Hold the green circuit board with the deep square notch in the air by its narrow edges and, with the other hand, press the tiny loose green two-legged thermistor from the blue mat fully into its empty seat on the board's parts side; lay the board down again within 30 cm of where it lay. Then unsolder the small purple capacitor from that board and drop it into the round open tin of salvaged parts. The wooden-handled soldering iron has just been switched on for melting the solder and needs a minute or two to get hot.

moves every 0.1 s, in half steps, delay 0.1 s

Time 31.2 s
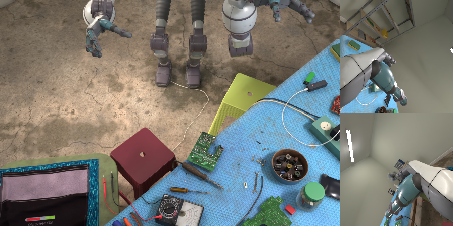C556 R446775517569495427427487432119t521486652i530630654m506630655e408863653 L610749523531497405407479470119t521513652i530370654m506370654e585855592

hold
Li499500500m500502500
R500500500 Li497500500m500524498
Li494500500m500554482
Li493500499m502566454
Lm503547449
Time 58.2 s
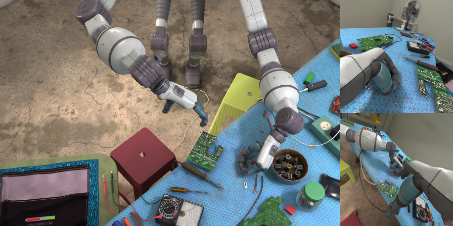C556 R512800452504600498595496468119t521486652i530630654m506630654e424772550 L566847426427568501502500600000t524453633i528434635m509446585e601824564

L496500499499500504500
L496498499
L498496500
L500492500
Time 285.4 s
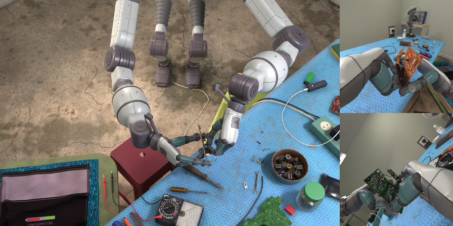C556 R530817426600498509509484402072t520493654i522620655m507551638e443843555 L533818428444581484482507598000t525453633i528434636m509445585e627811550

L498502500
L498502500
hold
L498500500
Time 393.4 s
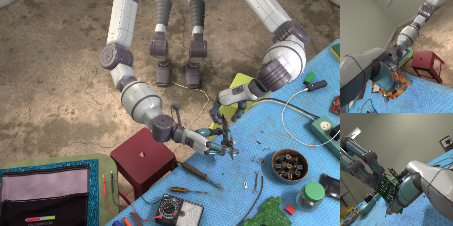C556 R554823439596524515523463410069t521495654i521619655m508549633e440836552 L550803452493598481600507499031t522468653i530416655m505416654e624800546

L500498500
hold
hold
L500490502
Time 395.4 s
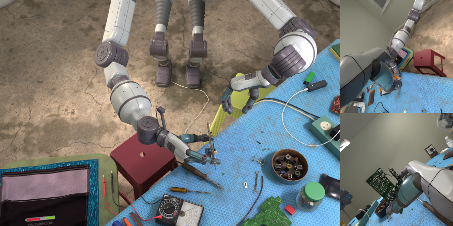C556 R534814423599516502507469405069t521495654i521619655m508549633e434830550 L559792455488594468599508486031t522468653i530416655m505416654e632798551

R439486453505514493500 L516500503494508501500
R440490451505514493500 L516502501494506501500
R439490453507514493500 L516502503494506501500
R443490457507514493500 L512500502
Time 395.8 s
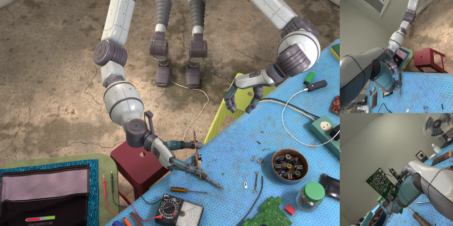C556 R521811412599511493496474404069t521495654i521619655m508549633e435827548 L563792455485592463598508480031t522468653i530416655m505416654e634800553

R446490460507514495500 L504498501498502500500
R457492466505510495500e497480491
R466494474503508496500
R475498479502506498500
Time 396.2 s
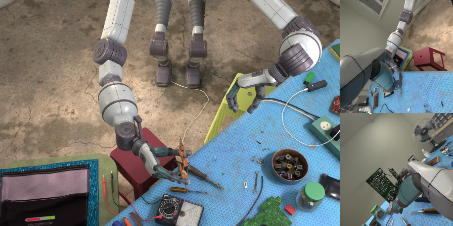C556 R510808403599507485487478403069t521495654i521619655m508549633e435823547 L564792456485591462597507479031t522468653i530416655m505416654e634800553

R482496485502506498500
R491496492
hold
hold
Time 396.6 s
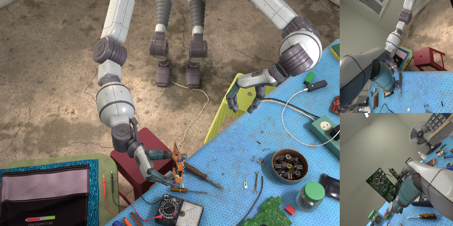C556 R508808401598507483484479403069t521495654i521619655m508549633e435822546 L564792456485591462597507479031t522468653i530416655m505416654e634800553

R500500500
hold
Lt500505501i500493502m501505498
Lt499518502i497478503m501519484
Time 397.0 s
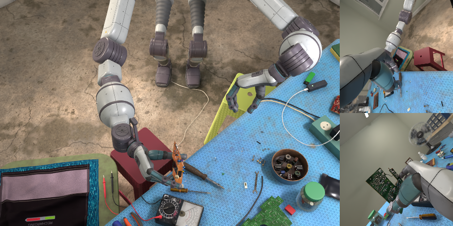C556 R508808401598507482484479403069t521495654i521619655m508549633e435822546 L564792456485591462597507479031t522468653i530416655m505416654e634800553

Lt500532501i494464500m502528463
Lt500535499i493465497m502522448
Lt501526497i495477495m502509460
Lt500516497
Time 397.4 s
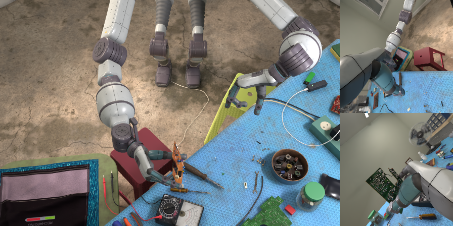C556 R508808401598507482484479403069t521495654i521619655m508549633e435822546 L564792456485591462597507479072t521503655i523377655m508446606e634800553

Lm500500493
Lm500500497
hold
hold
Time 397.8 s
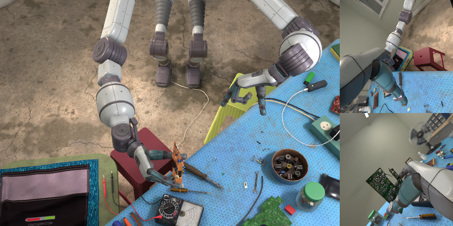C556 R508808401598507482484479403069t521495654i521619655m508549633e435822546 L564792456485591462597507479085t521514652i522371653m508446593e634800553

L495518483496504501500t500494502i499509502
L490536468492508501500t500491502i499512502
L487548459492508501500t500489501i500513501
L487546459489508502500t500490500i500511500
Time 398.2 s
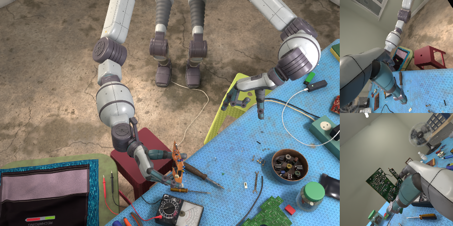C556 R508808401598507482484479403069t521495654i521619655m508549633e435822546 L562798450483590459596507474070t521505654i521383655m508446593e631803551

L487544459489508502500t500490499i500510500
L489542459489508502500t500490500i500510499e479510490
L489542459487510502500t500490500i501511493
L489544461488510500500t501491497i502511487
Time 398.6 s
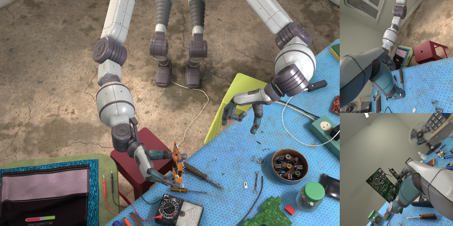C556 R508808401598507482484479403069t521495654i521619655m508549633e435822547 L559807441478586453594506467050t521492653i522398652m508446593e626806549

L487544461490508500500t501490489i502509483
L487544459489508502500t502490484i502508488
L487544459489508502500t502492484i502508494
L489542459490508500500t501493490i501510499
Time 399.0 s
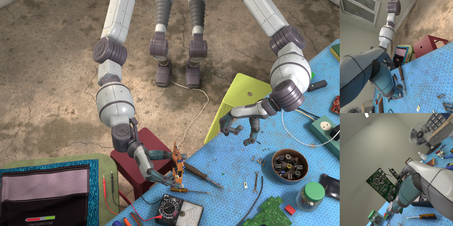C556 R508808401598507482484479403069t521495654i521619655m508549633e435822547 L557816433475582449592505462032t524480640i524409636m508446593e619809546

L489542459488508500500t500492496i501505500
L489542461487508502500t500490499i501505500
L490542464489508502500t500492499
L490540468492506501500t500494499
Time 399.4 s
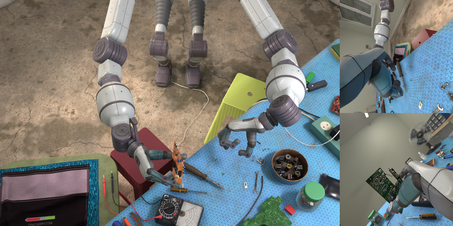C556 R508808401598507482484479403069t521495654i521619655m508549633e435822547 L554825424470578445589503455018t524469634i526417635m508446593e612810542

L491536472492504499500t500499500i500501500
L494532479494504499500t500499500
L497528485496502501500t500502500i500502500
L497528491496502501500t501497498i501505498m500500497
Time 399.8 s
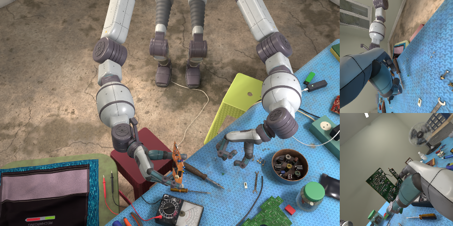C556 R508808401598507482484479403069t521495654i521619655m508549633e435822547 L552833418468575442588501452013t524466633i526419635m508446593e606811540

L499526496t501500500i500501500m500500499
L500520498t500499500i499498500m500500501
L500516500i499497501e506502501
L500514500m500500501
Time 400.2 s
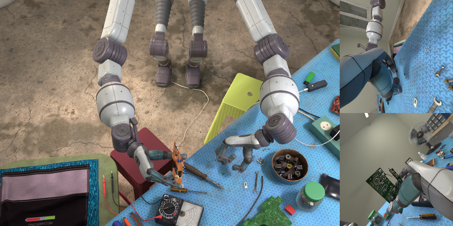C556 R508808401598507482484479403069t521495654i521619655m508549633e435822546 L552838417467574441587500451012t524465633i526419635m508446593e606812541

L500512500
L500512500
L500510500
L500508500
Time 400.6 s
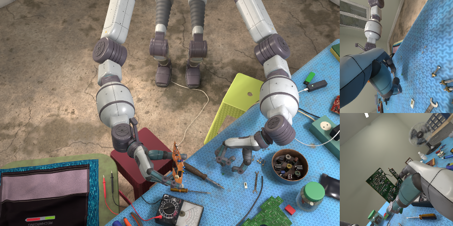C556 R508808401598507482484479403069t521495654i521619655m508549633e435822546 L552840417467574441587500452012t524465633i526419635m508446593e606813541

L500506500
L500506500
hold
hold
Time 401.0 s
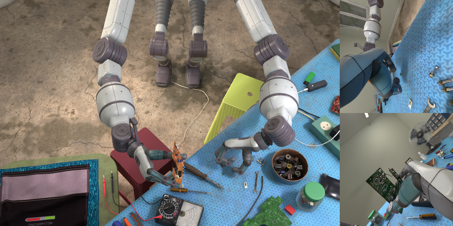C556 R508808401598507482484479403069t521495654i521619655m508549633e435822546 L552842417467574441587500452012t524465633i526419635m508446593e606814541

hold
L494506499
L488512498500498500500
L486514498
